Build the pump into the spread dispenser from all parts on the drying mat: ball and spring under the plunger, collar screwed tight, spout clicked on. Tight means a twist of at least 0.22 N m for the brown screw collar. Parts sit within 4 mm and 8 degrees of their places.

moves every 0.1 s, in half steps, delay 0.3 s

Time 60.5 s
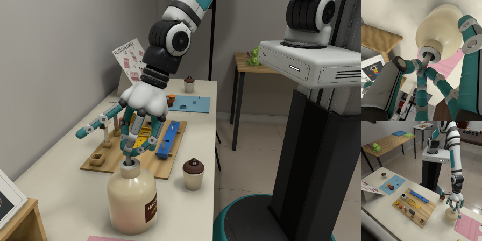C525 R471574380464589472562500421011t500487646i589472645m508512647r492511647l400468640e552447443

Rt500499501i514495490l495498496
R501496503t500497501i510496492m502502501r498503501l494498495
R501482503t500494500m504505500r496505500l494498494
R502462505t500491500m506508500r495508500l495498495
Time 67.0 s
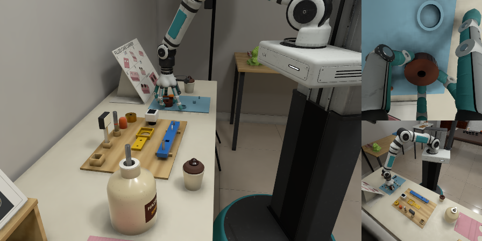C525 R484620566500600500409500458051t500467646i596469643m519527646r480527646l401468641e534476530

R503470499500498500500
R502444494500492500500
R502416484500486500500
R503398467500478500500
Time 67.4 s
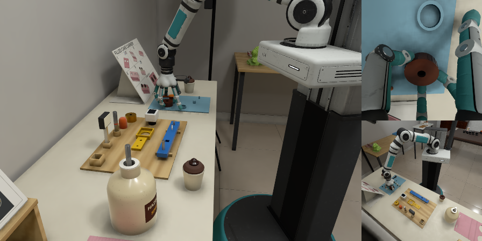C525 R484619566500600500409500458051t500467646i595469643m519527646r480527646l405469643e535476530

R507394442500470500500
R511408416498460499500
R511428394498454499500
R510448381498448499500
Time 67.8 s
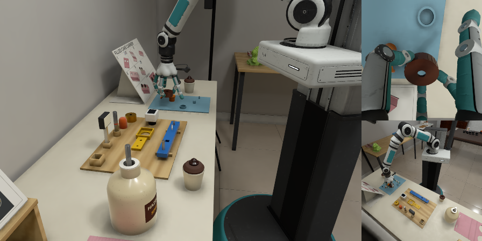C525 R484603563500600500414500449051t500467646i595469643m519527646r480527646l405469643e539463525

R511464375500444500500
R512472373500440500500
R511474370498436499500
R508474371498432499500
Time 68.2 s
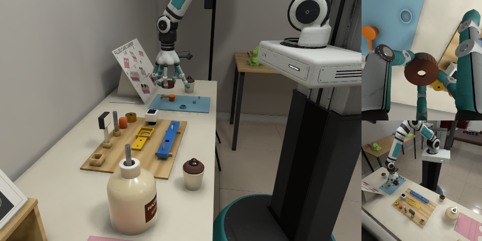C525 R486588542500600500435500424051t500467646i595469643m519527646r480527646l405469643e545447512

R505476372498430499500
R503476372498430499500
R502476371498428499500
R499474372498428499500
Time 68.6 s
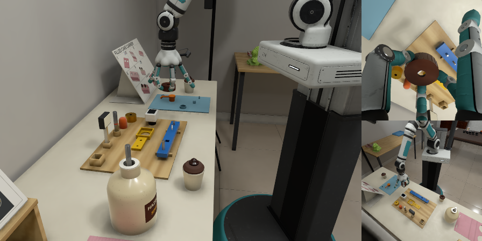C525 R488582514500600500477500403051t500467646i595469643m519527646r480527646l405469643e549439497

R495474372498428499500
R492474373498426499500
R490476372498428499500
R486476373497430501500
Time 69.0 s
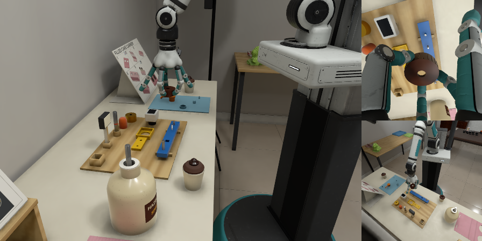C525 R488577487500600501529500404051t500467646i595469643m519527646r480527646l405469643e552435484

R485476375497430501500
R483474374498432499500
R480474375498436499500
R479476374497440501500
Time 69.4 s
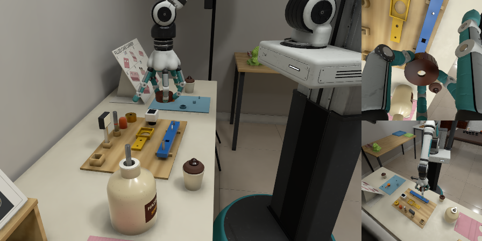C525 R486572459500600501574500433051t500467646i595469643m519527646r480527646l405469643e554434473

R476476375497444501500m486482490r512480490
R475474377498446499500
R475474377498448499500
R475476377497452501500
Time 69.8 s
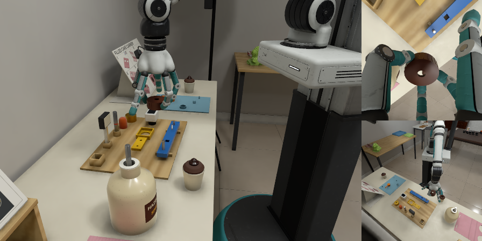C525 R482567432500600500597500475051t500467646i595469643m519527646r480527646l405469643e553437462

R473476378497456501500
R473482383500462500500
R475494392500466500500
R482512419497474501500
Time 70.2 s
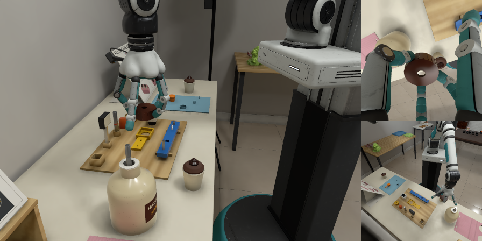C525 R477562405500600500599500514051t500466646i595469643m519527646r479527646l405469643e550444450

R492528458497486501500
R498530488497494501500
R500516500
R501504503m488481490r514481490
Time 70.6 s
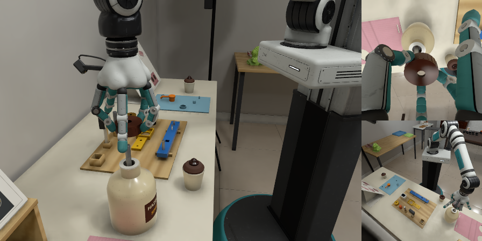C525 R472561382500600501592499538051t500466646i595469643m518527646r479527646l405469643e545456439

hold
hold
hold
hold
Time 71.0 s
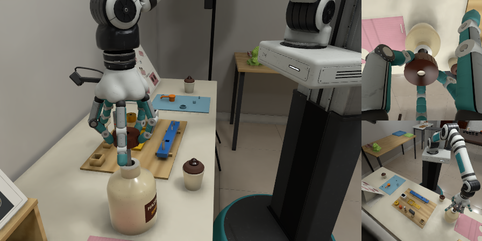C525 R471566380500600500591500541051t500466646i595469643m519527646r479527646l405469643e544459437

R502496505
R501496507
hold
R501498503
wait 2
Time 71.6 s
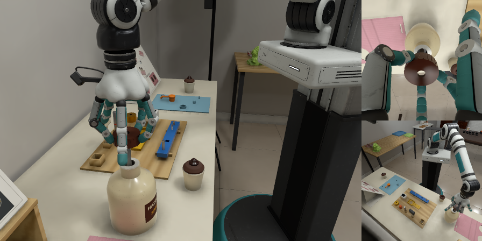C525 R471566380500600500591500541051t500466646i595469643m519527646r480527646l405469643e544459437

R501504503
R501514503
R501518503498500499500
R501518503
R503518503
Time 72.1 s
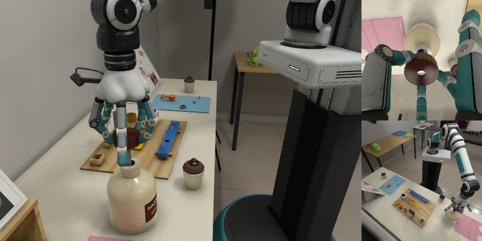C525 R471567380500600500591500541051t500466646i595469643m519527646r480527646l405469643e544459437

R503518503
R503520503
R503524503
R503528503
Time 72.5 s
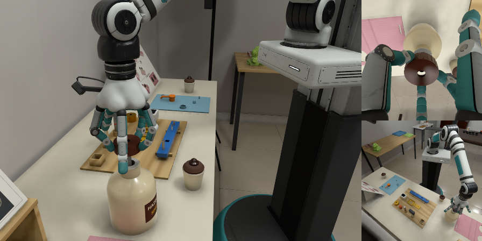C525 R471571380501600499591500541051t500466646i595469643m519527646r480527646l405469643e543461437

R503528503
R503518503
hold
hold
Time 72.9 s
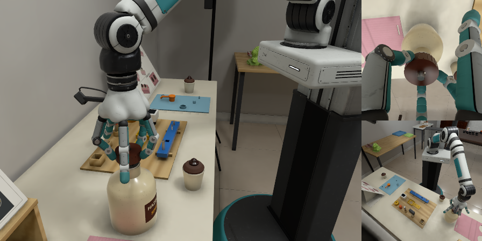C525 R471577380501600499591500541051t500466646i595469643m519527646r480527646l405469643e542463436

hold
R501502503498500499500
R501506503
R500510504498504499500
R501510503498508499500
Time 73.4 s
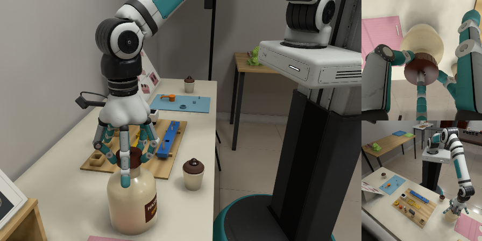C525 R471579380500600499591500541051t500466646i595469643m519527646r480527646l405469643e541465435

R503510503500518500500
R501508503500530500500
R501504503500546500500
R501500503500562500500
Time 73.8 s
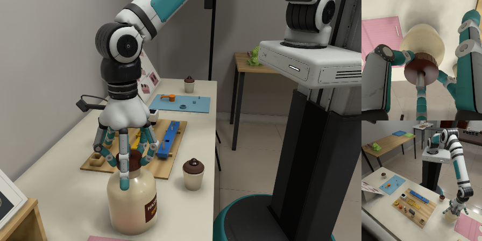C525 R471581380501600498592500538051t500466646i595469643m519527646r480527646l405469643e540466435

R501500503500582500500
R501500503500598500500
R501500503500604500500
R501500503500604500500
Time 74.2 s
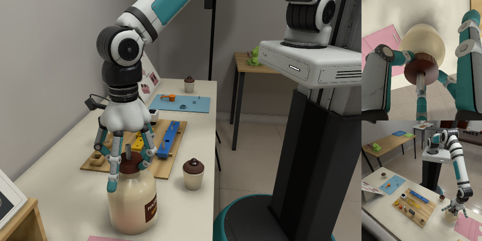C525 R471582380501600498600500507051t500467646i595469643m519527646r480527646l405469643e540466435

R501500503500602500500
R501500503500602500500
R501500503500602500500
R501500503499602502500
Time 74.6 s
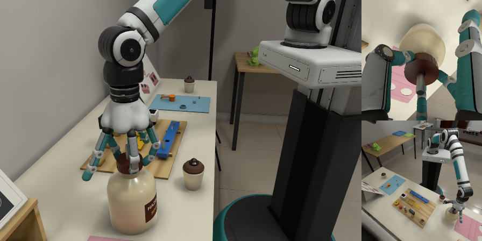C525 R471582380499600498584500446051t500467646i595469643m520527646r480527646l405469643e541466435

R501500503499602502500
R501500503500604500500
R501502503500606500500
R501502503500606500500t499524489m485482490r512480490
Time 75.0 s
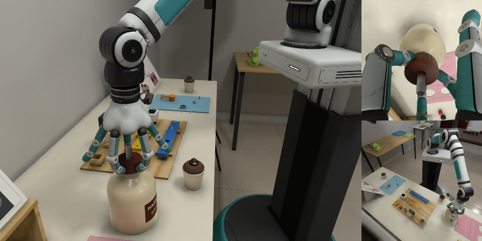C525 R471583380498600499515500401051t500467646i595469643m520527646r481527646l405469643e541466434

R501500503500606500500
R501500503500606500500
R501502503500606500500
R501502503500606500500
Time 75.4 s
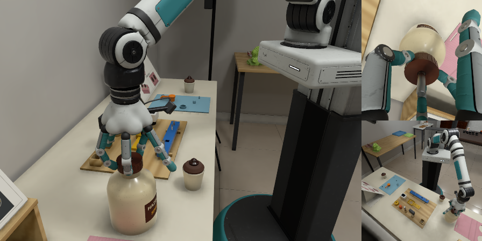C525 R471583380498600501442500419051t500467646i595469643m520527646r481527646l405469643e541466434

R500500504500606500500
R500502504500608500500
R501502503500608500500
R501500503500606500500
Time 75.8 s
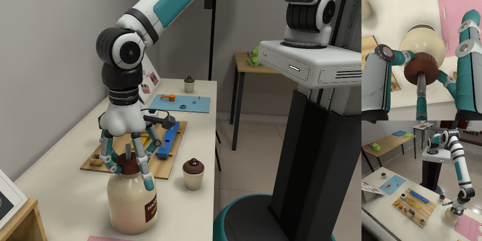C525 R471583380499600502403500474051t500466646i595469643m519527646r480527646l405469643e540468434

R503502503500608500500
R503502503500610500500
R503500503502610501500
R503502503502610501500
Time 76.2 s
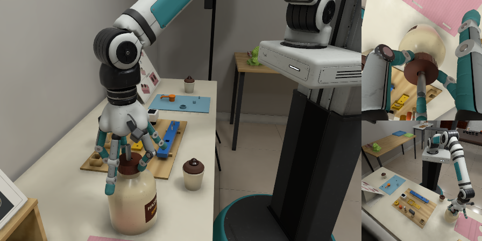C525 R471583380502600502419500558051t500466646i595469643m519527646r480527646l405469643e540468434

R503502503500610500500
R503500503500608500500
R501502503500594500500t500513495i502499499m493491496r507490496l497499498
R501502503500574500500t500501500i501500500m499500500r500499500l499500500
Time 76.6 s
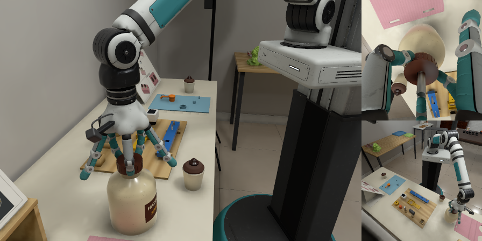C525 R471583380502600501487499599051t500466646i595469643m518527646r479527646l405469643e539468434

R501500503500546500500t500499500m501500500r500501500
Rm501500500
R501502503500486500500t500499500r500500499
R502500501500454500500t500499500i502499499m500501500r499500500
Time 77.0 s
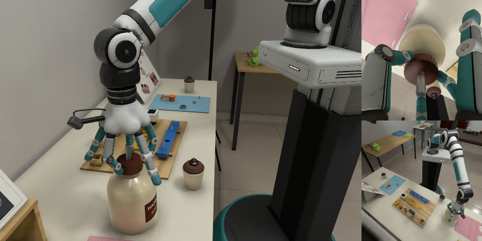C525 R471583380502600499553500585052t500466646i596469643m519528646r479528646l406470644e539468435

R504498502500426500500t500497500i504498497m502503500r498502500l497499498
R503496503499406502500t500497500m503503500
R501496503499394502500t500498500i503499498r499502500
R501498503500392500500i508497494l492497494
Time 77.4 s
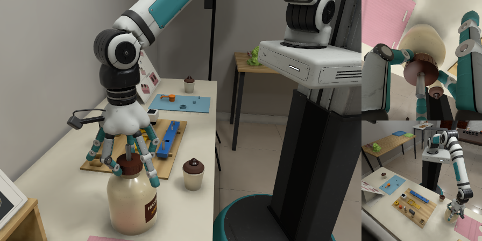C525 R471584380502600499547499588056t500464646i594470644m520529646r478529646l405470643e539468434

R502498501500392500500i511497492r500501500l491497493
R502498501500392500500t500499500i509497493l491497493
R501496503500390500500i508497493l491497492
R501498503498390499500i506498495
